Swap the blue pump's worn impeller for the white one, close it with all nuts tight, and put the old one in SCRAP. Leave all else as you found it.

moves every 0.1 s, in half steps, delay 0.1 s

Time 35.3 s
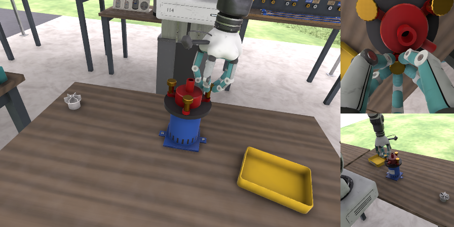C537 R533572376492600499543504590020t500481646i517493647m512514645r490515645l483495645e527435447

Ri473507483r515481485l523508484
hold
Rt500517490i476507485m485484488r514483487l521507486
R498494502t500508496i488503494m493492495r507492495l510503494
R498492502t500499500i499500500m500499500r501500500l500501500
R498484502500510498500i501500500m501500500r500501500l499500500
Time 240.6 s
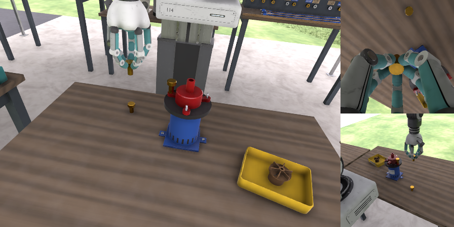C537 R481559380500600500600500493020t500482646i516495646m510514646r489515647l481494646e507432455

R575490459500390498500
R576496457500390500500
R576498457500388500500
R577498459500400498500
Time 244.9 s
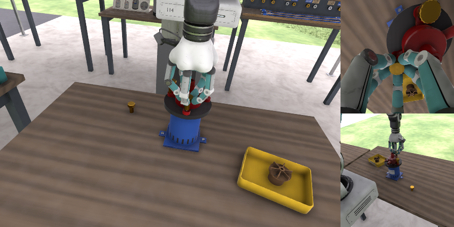C537 R516571360501600507598500479020t500482646i516494646m512513646r489515646l482494645e518445435

R498502500502608508500
R498502500502606508500
R496502502500606508500
R496502502500606508500
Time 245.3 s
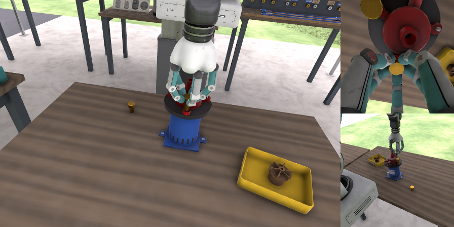C537 R517572359501600507561505421020t500481646i516494646m511513646r489514646l482494645e518445435

R496502502502608508500t499516492i480508487m482488487r512480486
R496502502502608508500
R496502504502606508500
R496502504502606508500
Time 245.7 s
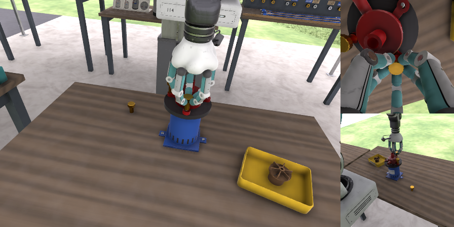C537 R517572359501600507476507403020t500481647i516494646m510513645r488514646l481493646e518445435

R496502504502606508500
R496502506500606508500t499516491m483489488r514481486l522506486
R496502506500606508500
R496502506502606506500
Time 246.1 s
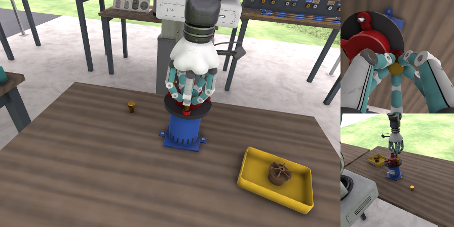C537 R516572359501600507414504449020t500481646i516495646m509514645r488515647l481493646e518445435

R498502506502606506500t499516491i481505488m484488489l523506486
R498502506502606508500
R498500506502608508500
R498498506502608508500
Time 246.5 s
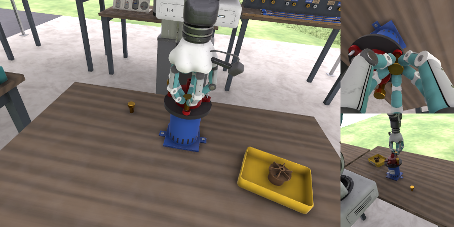C537 R516572359501600507403500526020t500482646i515495645m509514645r487515647l481493646e518445434

R500498506502606508500t499515492i482505489l524506485
R500496506502606508500
R500494506500606508500
R500494506500606508500
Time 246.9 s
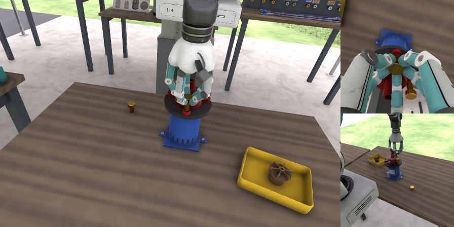C537 R516572359501600507450495587021t500482646i515496645m509514646r488515647l481493646e518445435

R502492504502586506500
R502492504502546504500t499515492i482504489m485486487r515479484l524507484
Rt499515492
R502492504500502500500t499515492l524507485
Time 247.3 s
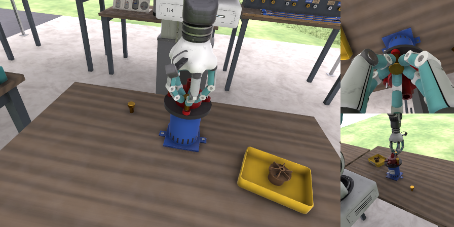C537 R516571359501600507488493599021t500482646i516496646m510514646r488516647l481494646e518445435

Rt499515492m484486487r516478484l523506485
Rt499508496i489502495m491492494r509487492l514504493
R502490504t500501500i499500500m499499500r501499500l501500500
R502484502502496500500t500499500i501500500m500501500r499500500l499500500
R502476502502484498500r499501499
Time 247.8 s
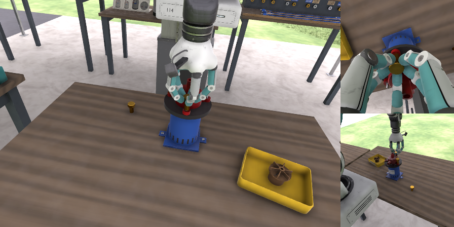C537 R516571359501600507488493599023t500480647i517495647m511515647r488517648l480493647e518444435

R500476502502462496500t500500499m500500499l499500499
R498488502502428494500i500500499m501501500r499502500
R496496502500404492500t500496500i504498500m503504500r498504500l496499500
R498500502498396490500i505498500r498503500l497499501
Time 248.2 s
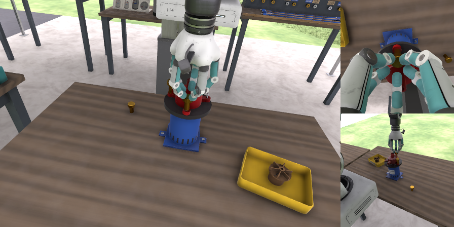C537 R517568360501600509459493591024t500480646i518495646m511516646r487517647l480494646e518444436

R498498502498396490500l498499501
R498498502500396492500m502501500
R498498502500396492500
R498498502498394490500i501499501
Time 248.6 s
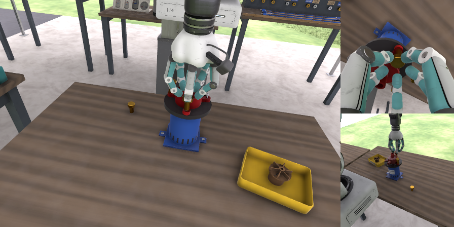C537 R516568359501600509406498535032t500477646i522493646m513519646r485520647l477493647e518444436

R498498502498394490500r500499500
R498498504498396490500
R498498504500396492500
R498498502500396492500
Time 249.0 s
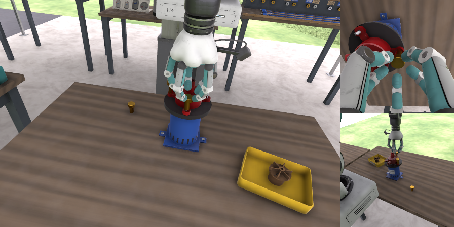C537 R516568360501600508414506449032t500477646i523493647m514519646r485519647l477492647e518444436

R500498502498396490500
R498498502498396490500
R498498502500394492500
R498498502500394492500
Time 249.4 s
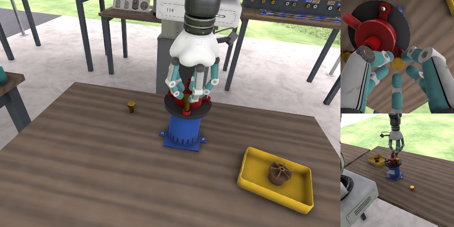C537 R516568359501600508467508406032t500477646i523492647m514519646r485519647l477492647e518444436

R500498502498396490500
R498498502498396490500
R498498502500396492500
R498498502500394492500
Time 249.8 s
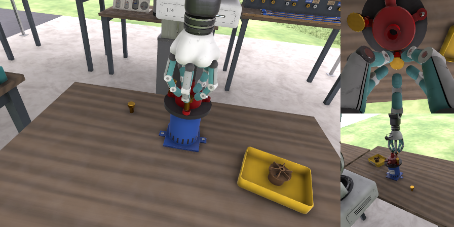C537 R516568359501600508553506415032t500477646i523492647m514519646r485519647l477492647e518444436

R498498502498394490500
R498498504498396490500
R498498504498396492500
R498498502498396492500
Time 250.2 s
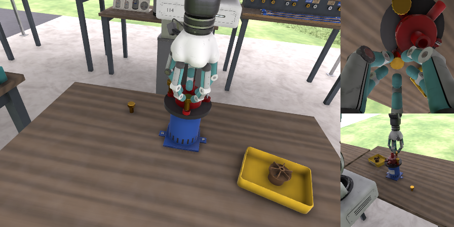C537 R516568359501600508598500478032t500477646i523492647m514519646r485519647l477492647e518444436

R498496502500396490500
R498496502500394490500
R498498502498394492500
R500500502498396492500
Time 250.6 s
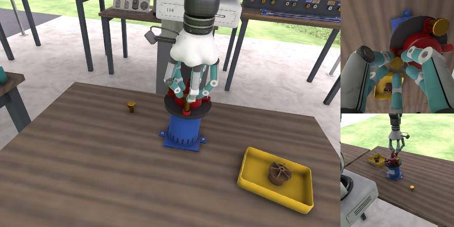C537 R516567359502600509589495546032t500477646i523492647m514519646r485519647l477492647e518444436

R500498504498398492500
R498506502500422492500
R498516502500454496500
R498518502500478498500
